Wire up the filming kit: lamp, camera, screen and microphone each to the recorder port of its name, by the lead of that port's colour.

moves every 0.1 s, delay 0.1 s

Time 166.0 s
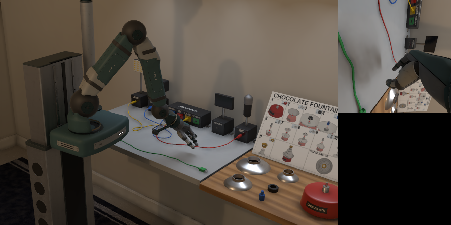C522 R536724707558573464541512590019t515523624i515571626m506544575e472596691

R509510444505516492500
R508510448504515493500
R507508458503512495500
R505505471502508496500
R503503484501504497500
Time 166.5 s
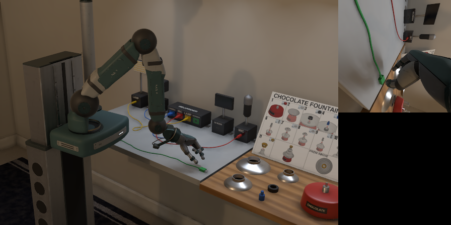C522 R540728683556570455563499578019t515523624i515571626m506544575e482602681

hold
hold
hold
R503506497499500499500
R505511495497499497500
R506515495
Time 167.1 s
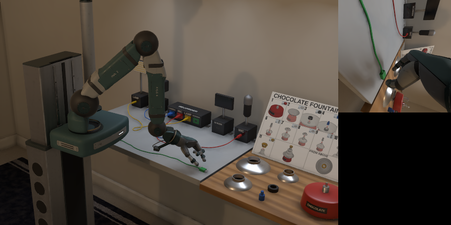C522 R541729680556568454565498576019t515523624i515571626m506544575e485604679

R504515497
R502514498500500499500
R501512499
R501507499500500500500
hold
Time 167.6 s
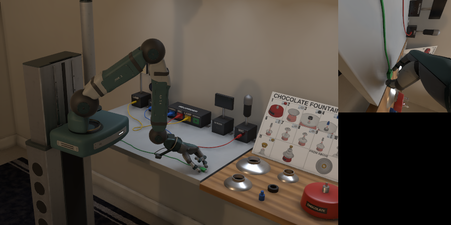C522 R543736678559566452565498576019t515523624i515571626m506544575e491612679

R500501500
hold
hold
hold
Rt501505500i500494500
hold
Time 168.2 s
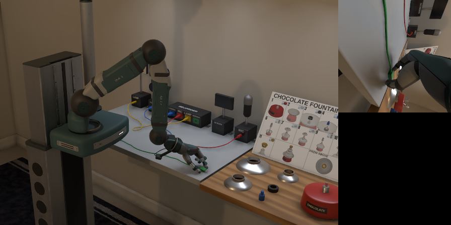C522 R543736678558566452565498576019t515523624i515571626m506544575e491612679

Ri500494500
Rt500504500i500494500
Ri500494500
Rt500504500i501494499
Rt500499500i500498499
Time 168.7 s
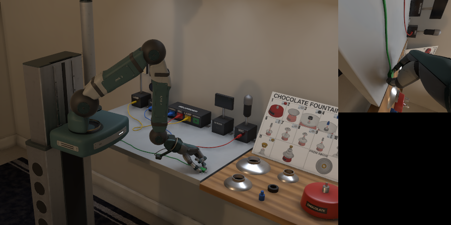C522 R543736678558566452565498576009t515528624i515561626m506544575e491612679

Rt501504499i501494498m500500499
Rt501510497i501490497m500500497
Rt502514496i502487496
Ri502488496m500500497
Rm500500497
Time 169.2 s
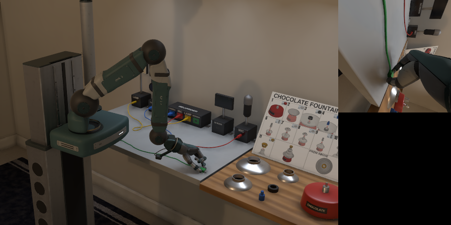C522 R543736678558566452565498576007t515529624i516559625m506544572e491612679

Rm500500497
Rm500500497
hold
R500496500t502517495i503483494m500500497
R500487500t502519494i503482493m500500497
R497479507500498500500i503482493m500500497
R493475521500495500500m500500497
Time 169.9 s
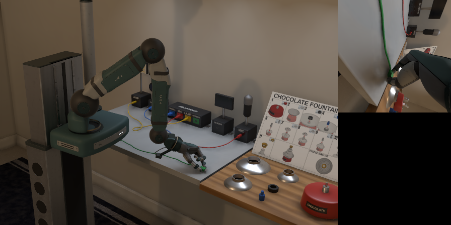C522 R543734678558566452565498576007t515530624i516559625m507544566e490610679

R488477535500491500500
R485481545500488499500
R484485550500487500500
R483487554500486500500
R483488555501486500500
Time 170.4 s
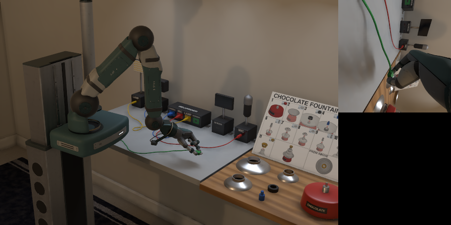C522 R537723696565565462552498586007t515530624i516559625m507544563e478600686

R482490555501486500500
R483490555501486500500
R483491555500486500500
R482492556500486500500
R482492556501486500500
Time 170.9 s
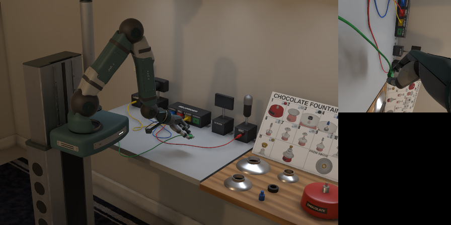C522 R529716723573565479530498595007t515530624i516559625m507544563e468595697

R482493556501487500500
R482494556501487500500
R482494556501487500500
R482494557501488500500
R481496556501488500500
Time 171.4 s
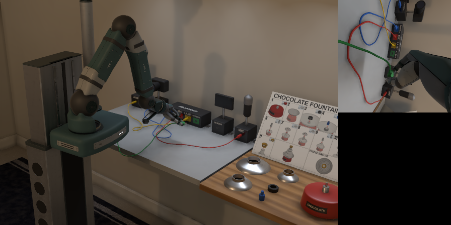C522 R521712751576565497507497600007t515530624i516559625m507544563e460594705

R481497556501488500500
R482499555501489500500
R483500553501490500500
R485502545500492500500
R488503533500494500500
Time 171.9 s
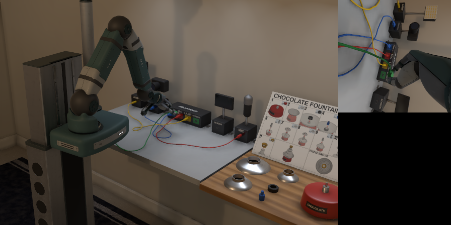C522 R512711779575565511488496599007t515530624i516559625m507544563e455596714

R492502520
R495501509501498500500
hold
hold
hold
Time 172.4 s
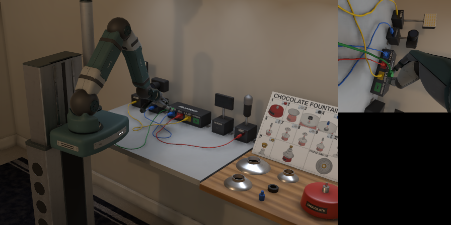C522 R509711789575565516482496598007t515530624i516559625m507544563e454598718

hold
R500501500
hold
R499501500
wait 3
B502500501
B509500501
B519500502
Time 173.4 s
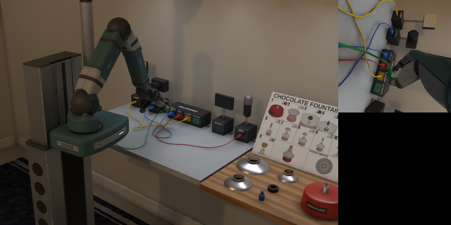C522 R509711789574565516482496598007t515530624i516559625m507544563e454598718

B530500503
B539500505
B548500506
B555500507
B562500508
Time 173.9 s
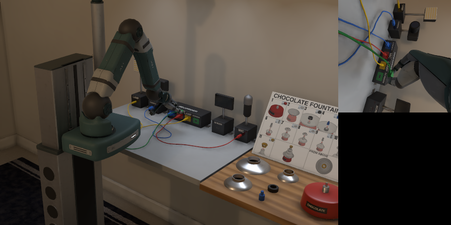C522 R523711781574565517480496598007t515530624i516559625m507544563e467598711

B567501509
B570501509
B572501508
B573500508
B573501509
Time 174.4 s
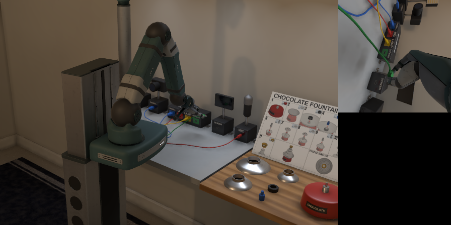C522 R550711766574565520477496597007t515530624i516559625m507544563e496598695

B570501509
B566501508
B561500506
B554500506
B546500506
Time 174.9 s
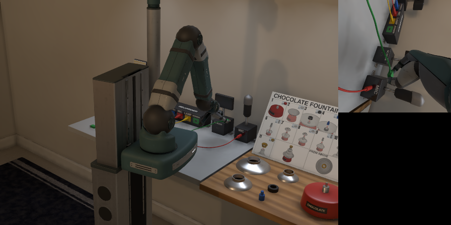C522 R577711752573565522475496597007t515530624i516559625m507544563e525598679

B537500506
Rt503520494m500501499 B528500504
R500501500 B518500503
hold
B504500507
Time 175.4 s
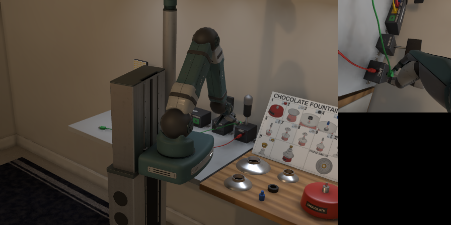C522 R589711747573565523473496596007t516530624i516559625m507545563e541598672

B507500518
R500501500 B514501532
B520501544
B526501554
R499501500 B530502563
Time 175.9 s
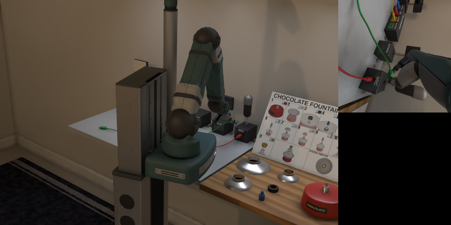C522 R582711753570565530464496593007t516530624i516559625m507545563e542598673

B533502572
B535503577
B537503579
R500501500 B537503581
B537503578
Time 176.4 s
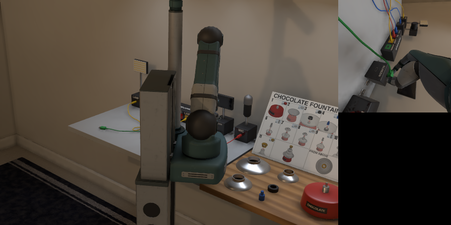C522 R563711764560565548440496580007t516530624i516559625m507545563e546598676

B535503576
B533502570
B529502563
B525502554
R500501500 B519501543
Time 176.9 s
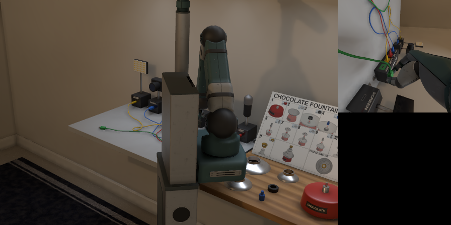C522 R544711770545565561422496562007t516530624i516559625m507545563e549598681

B513501529
B508501517
R500501500
R501501500
hold
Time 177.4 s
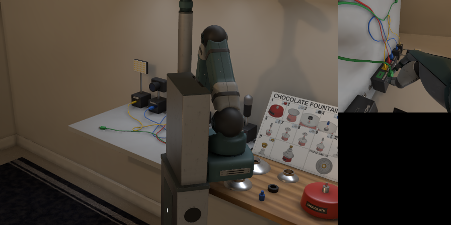C522 R538711771541565564418496557007t516530624i516559625m507545563e550598683

hold
R498507505 B500500500
R495514512500500501500
R491524521499500501500
R490530526499500502500
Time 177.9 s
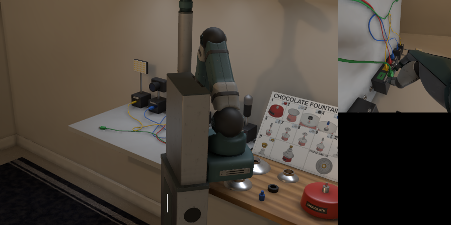C522 R537715774541565564418495557007t516530624i516559625m507545563e549601685

R491533528499501502500
R495531527
R501523522500501501500
R505514515500502501500
R504506507
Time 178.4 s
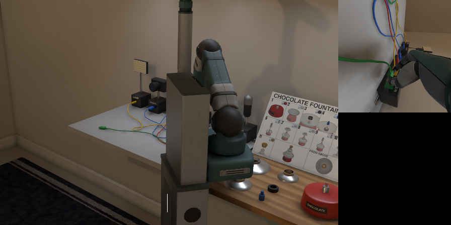C522 R535728787540567562419495558007t516530624i516559625m507545563e547615697

hold
Rt501520493
hold
R501500500500500499500
R503500502499499497500
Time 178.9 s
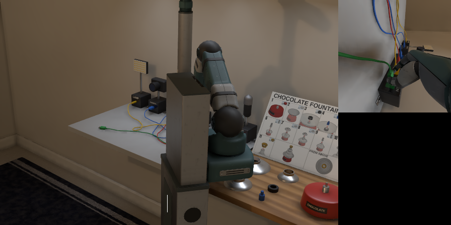C522 R535729788541567562420494559007t515530624i516559625m507545563e547617699

R505500504497498496500
R506500505497499496500
R506500506498500497500
R505500506
R504501505
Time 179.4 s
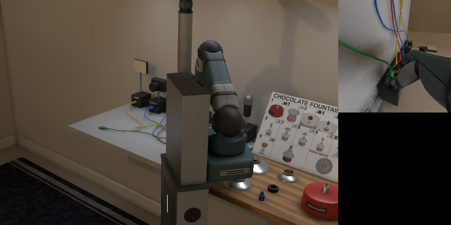C522 R538729790544567560418501558007t515530624i516559625m507545563e548616699

hold
R502501503
hold
hold
hold
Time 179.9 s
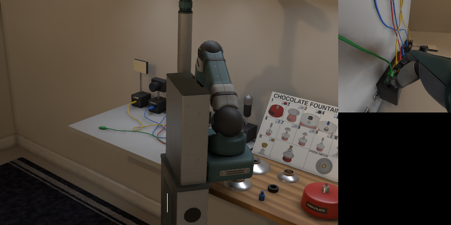C522 R539729791544567560419501558007t516531624i516559625m507545563e548617699

hold
R504502504500501500500t501522492i504479492
R506502507t502529488i505472487
R508502508500502500500t502530487i505471486
R509502509i504470485
hold
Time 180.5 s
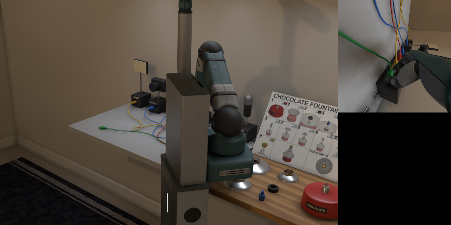C522 R540729792544567559419501559005t518532623i516560626m507545563e549617699

R506502505t501528488i506468484
R506502505t500527489
R506502505
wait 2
R507503506
R506503505
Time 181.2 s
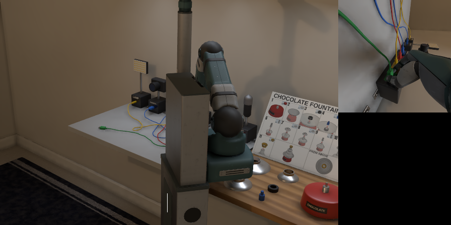C522 R540729793545567559419502559005t519533623i517561626m507545563e549617699

R501503500500500500500
R499503497500499500500
R499503497
hold
R501502498
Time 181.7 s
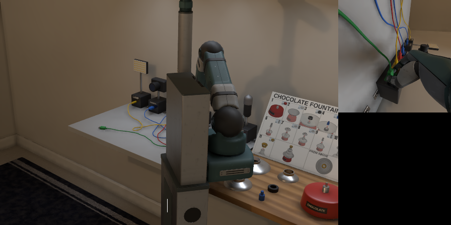C522 R540729792545567559419502559005t518533623i516561626m507545563e549617699

hold
R500502498t501516495i503481493
Rt500502500i500498500
R499502497t500498500i500502500
Rt500497500i500504500
Rt500491500i500509499m500500502
R501501500t499491501i500509499m500499505
